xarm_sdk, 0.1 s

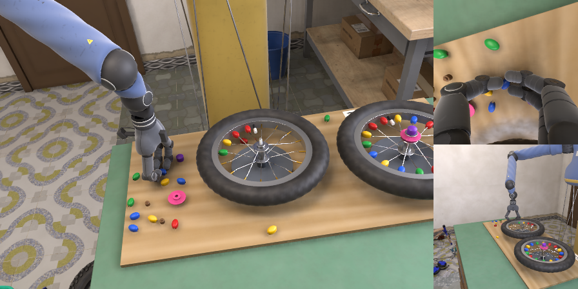R 567 -389 20, 1 1 -100, -90 43 0, 5, tips 0 -16 159, 15 7 159, -15 15 160. Camera 1359 -313 789, -74 9 -67, 22 97 -11
arm.set_servo_cartesian([567.4, -389.3, 20.3, -179.9, 0.5, -115.4])
arm.set_gripper_position(26)
arm.move_thumb(0.0, -16.2, 158.8)
arm.move_index(15.2, 7.4, 158.9)
arm.move_middle(-15.2, 14.7, 160.2)

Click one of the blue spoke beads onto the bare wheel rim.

arm.set_servo_cartesian([567.3, -389.4, 20.1, -179.9, 0.5, -115.4])
arm.set_gripper_position(0)
arm.move_thumb(0.0, -11.5, 155.9)
arm.move_index(15.2, 6.0, 157.6)
arm.move_middle(-15.2, 10.4, 158.2)
